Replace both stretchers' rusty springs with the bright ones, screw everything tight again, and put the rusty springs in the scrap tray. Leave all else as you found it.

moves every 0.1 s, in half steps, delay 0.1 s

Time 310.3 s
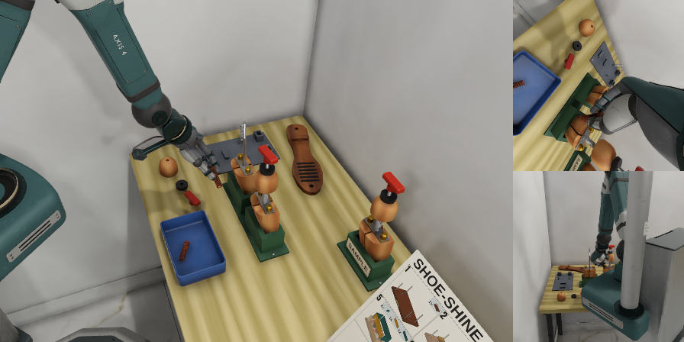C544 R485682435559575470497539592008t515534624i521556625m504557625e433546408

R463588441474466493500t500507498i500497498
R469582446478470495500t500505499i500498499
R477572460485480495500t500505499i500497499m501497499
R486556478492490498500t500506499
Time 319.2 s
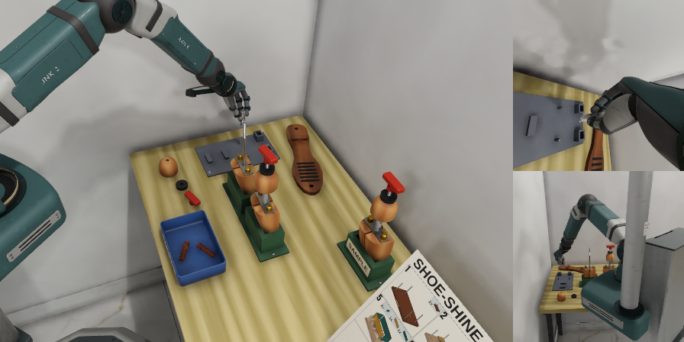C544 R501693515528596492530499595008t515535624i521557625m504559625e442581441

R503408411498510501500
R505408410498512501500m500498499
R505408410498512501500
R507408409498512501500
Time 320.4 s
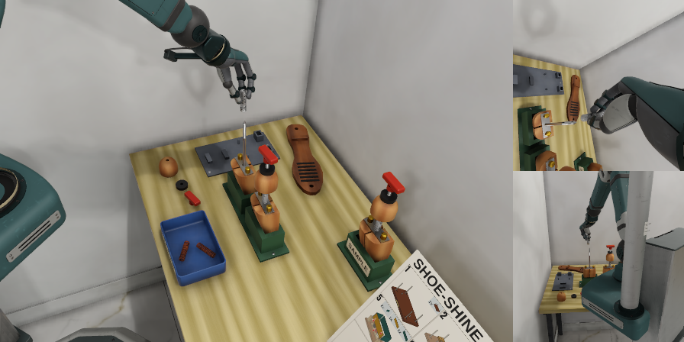C544 R502646466525596485550500586008t515535624i521557625m504559625e423540404

hold
hold
R500500500
R503502501501502502500
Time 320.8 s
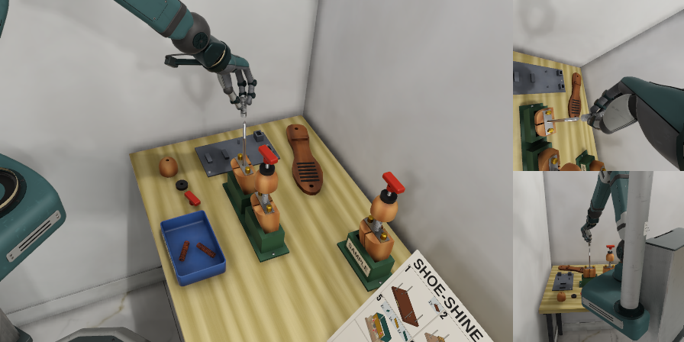C544 R502648465525596485551500586008t515535624i521557625m504559625e424540404

R506506499505512508500
R510510496507522515500
R508516497506518513500
R503520498503510505500
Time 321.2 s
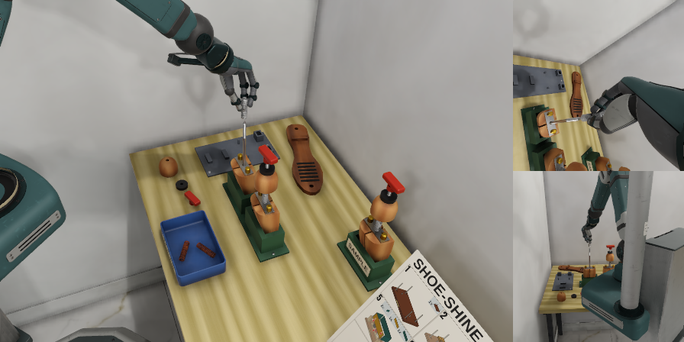C544 R503649465518597486558501582008t515535624i521557625m504559625e426541405

R502522499
R500522500
R500534500500500500500
R500546500
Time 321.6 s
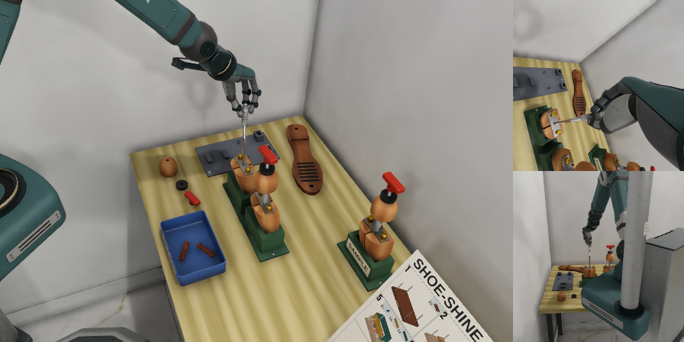C544 R503654465515598487561501579008t515535624i521557625m504559625e428543407

R500552500
R500556500
R500558500
R500558500
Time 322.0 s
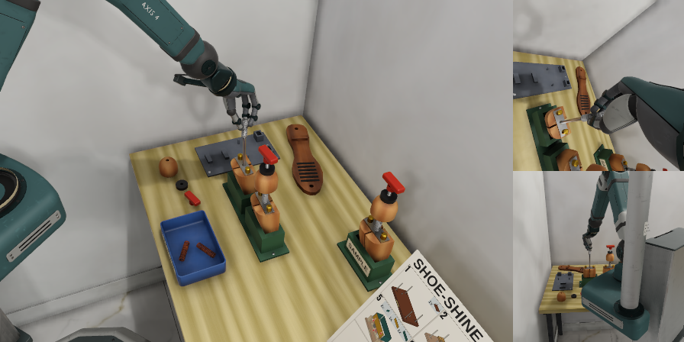C544 R503665465515598487561501579008t515535624i521557625m504559625e434547411

R498556501499498498500
R498552501497494495500
R496546500495486489500
R494540501493480485500
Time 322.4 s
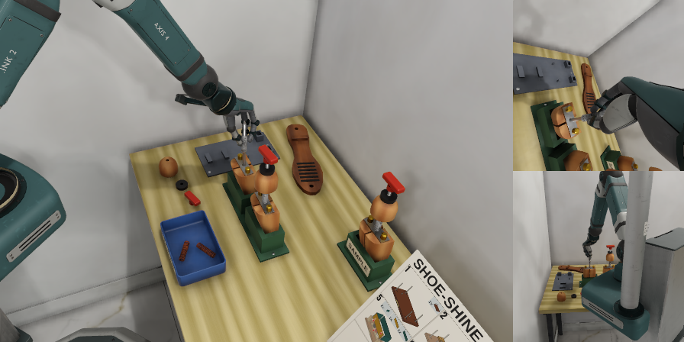C544 R503677465517598486559501580008t515535624i521557625m504559625e439553415

R494534501495486489500
R497530502
R498526501
R500522500
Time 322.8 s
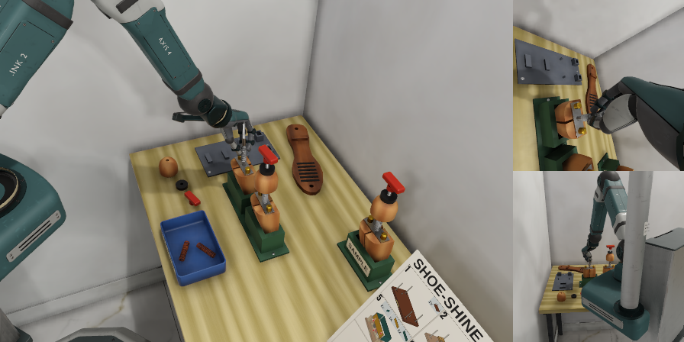C544 R503685465525596485552500586008t515535624i521557625m504559625e443558418

R500514500
hold
hold
hold
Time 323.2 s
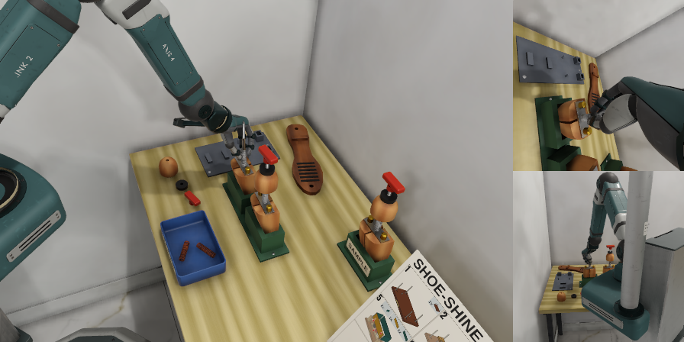C544 R503688465525596485552500586008t515535624i521557625m504559625e444560420

Rt500503499i500498500m500499500
Rt501500500i500499500m500499500
Rt500498500i500502500m500502500
Rt500496500i500505500m500504500
Rt500489500i500512500m500511500
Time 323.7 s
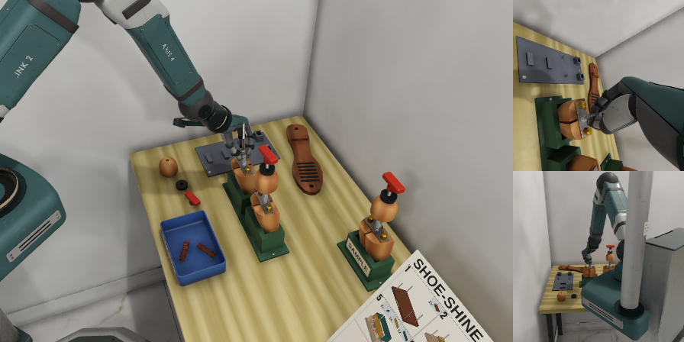C544 R503688465525596485552500586010t515534624i521558625m504560625e444560420

Rt500478500i500523500m500521500
Rt500473500i500527500m500526500
hold
hold
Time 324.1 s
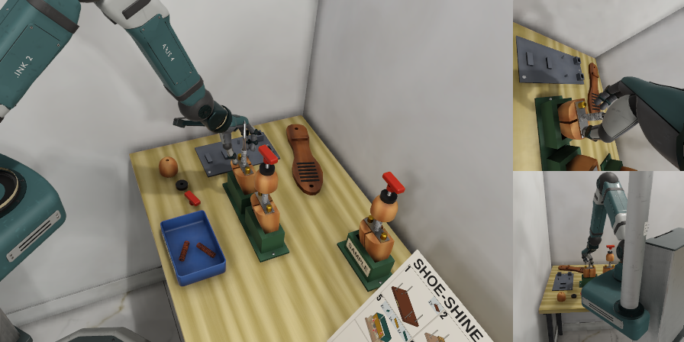C544 R503688465525596485552500586058t515511624i521584626m504583625e444560420

hold
hold
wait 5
R492494505498498501500
R475486513498494501500
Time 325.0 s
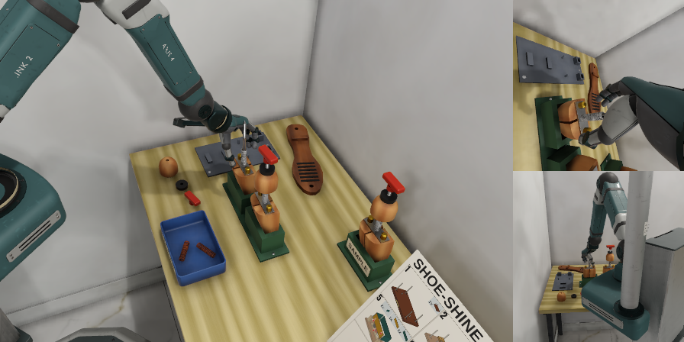C544 R503688465525596485552500586071t515504624i521589625m504589625e444560420

R460484523500492500500
R447488528503492501500
R436506533503494505500
R426528537506498510500
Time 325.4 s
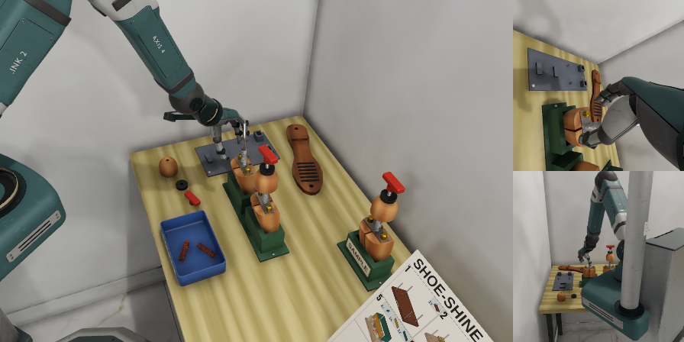C544 R495685469525596487547500588071t515504624i521589625m504589625e440557421

R417546540508502514500
R408554541510502515500
R403558544510502515500
R401560545510502515500
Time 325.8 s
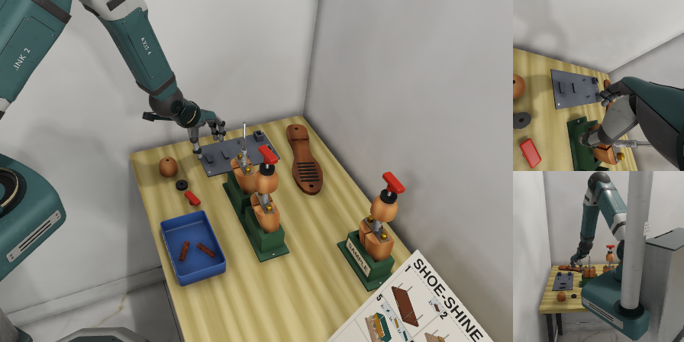C544 R478694477517598492547499588071t515504624i521589625m504589625e436560428

R404558543508502516500
R408556541508500516500
R422546534506500513500
R443534526504500510500
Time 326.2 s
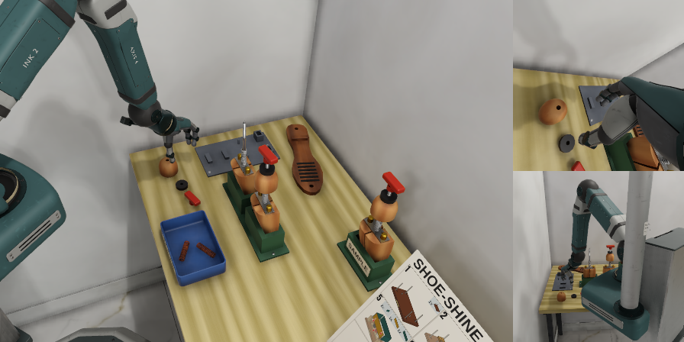C544 R458706486505600498548499588071t515504624i521589625m504589625e432569440

R466518517501500506500
R484506508
hold
hold
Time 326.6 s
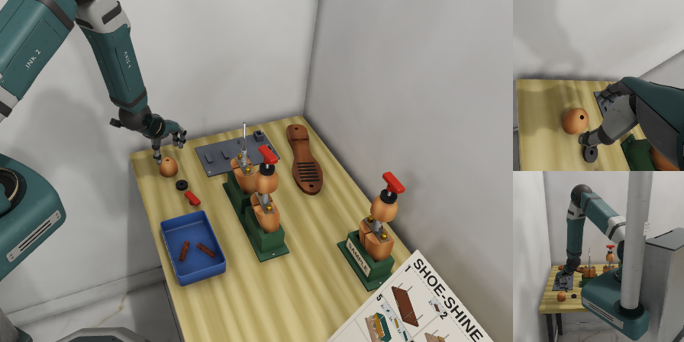C544 R449711490500600500548500588071t515504624i521589625m504589625e429573445

hold
R495514503
R490528506500498500500
R490536506
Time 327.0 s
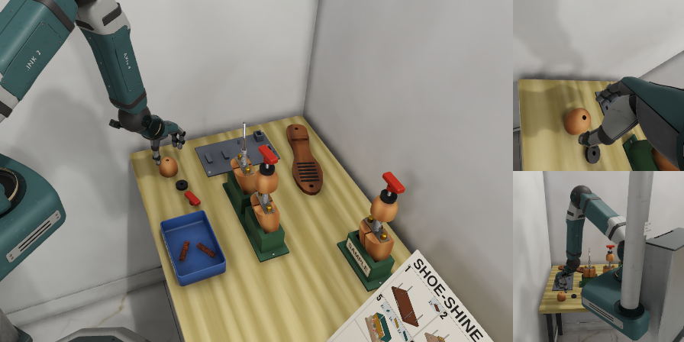C544 R448713490500600500547500588071t515504624i521589625m504589625e429574445

R493538504502498499500
R496536500
R497534499500500500500
R500530500
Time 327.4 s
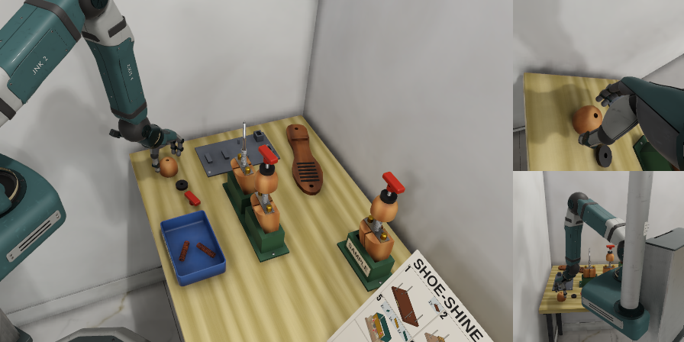C544 R447721491500600500546500589071t515504624i521589625m504589625e430581449

R500526500
R500514500
hold
R500500500
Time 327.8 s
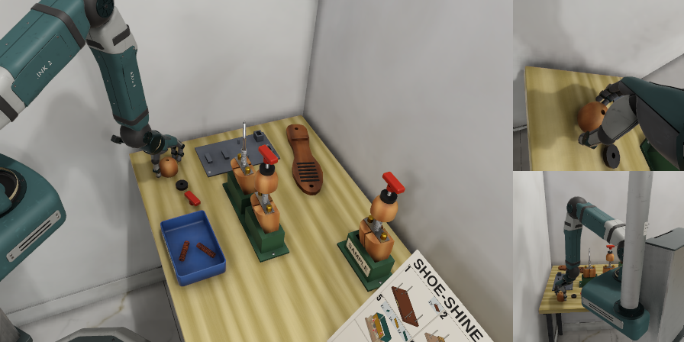C544 R447725491500600500546500589071t515504624i521589625m504589625e430586451

hold
Rt500508500i500494500m500494500
Rt500514500i500488500m500488500
Rt500514500i500488500m500488500
Rt500511500i500489500m500489500
Rt500502500i500499500m500501500
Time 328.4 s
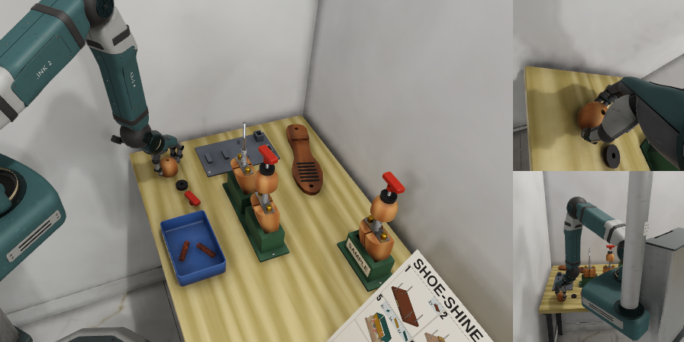C544 R447725491500600500546500589051t515514624i521580625m504580625e430586451

Rt500508499i500497499m500500499
Rt501513498i499495499m500499499
Ri499493499
R500496500t501513498i499490499m500494499
R502478499
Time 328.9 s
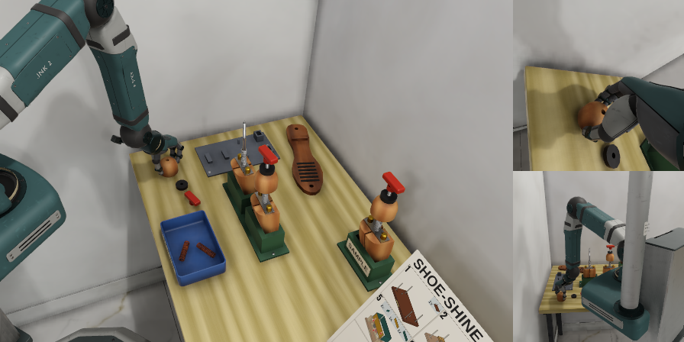C544 R447725491500600500546500589049t515516624i521580625m504580625e430586451

R505458497i500490499
R520436490500506500500
R538420481500510500500
R557410474500514500500
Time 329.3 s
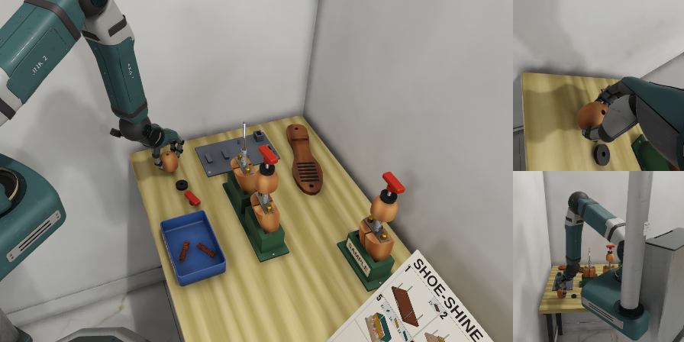C544 R449717490500600500548500588049t515516624i521579625m504579625e430578447

R567408468500516500500
R571406467498518501500
R571406467498518501500
R573404466500518500500
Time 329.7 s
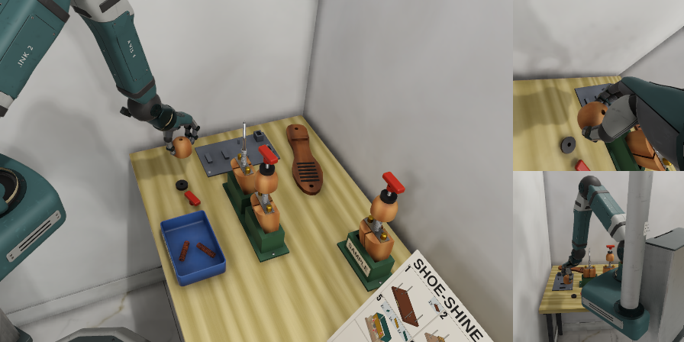C544 R462697484500600500558500582049t515516624i521579625m504579625e431562434

R574406463500516500500
R574406463499516498500
R575406465500516500500
R577406464500516500500
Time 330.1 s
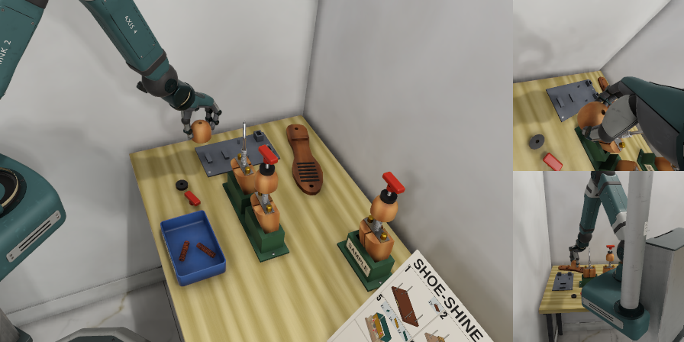C544 R477677477500600500568500574049t515516624i521579625m504579625e429549419

R575408462500516500500
R574416463500516500500
R570424465500514500500
R562444471500512500500
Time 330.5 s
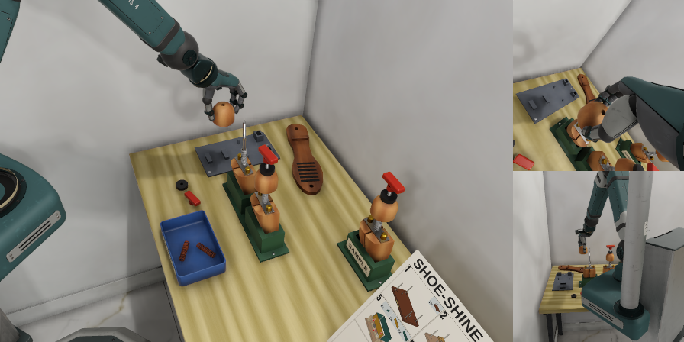C544 R492658470500600501576500565049t515516624i521579625m504579625e426542408

R551466475500510500500
R534494483
R520516490500502500500t500513498m501495499
R510516494500502500500
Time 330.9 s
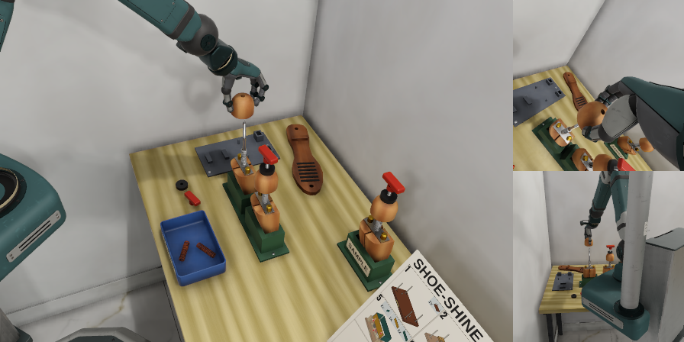C544 R503650465500600500581500559048t515516624i521579625m503579625e427542405

hold
hold
R500500500
R500502500
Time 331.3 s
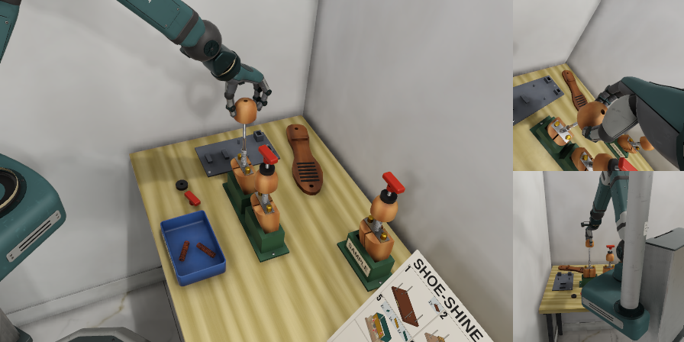C544 R504652464500600500581500558048t515516624i521579625m504579625e428542405

R498510501
R498518501
R498520501
R500520500
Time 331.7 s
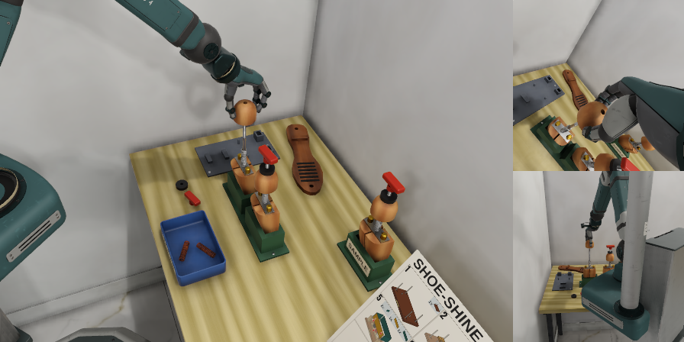C544 R504654464500600500581500558048t515516624i521579625m504579625e429543406

R500524500
R500530500
R500540500
R500548500
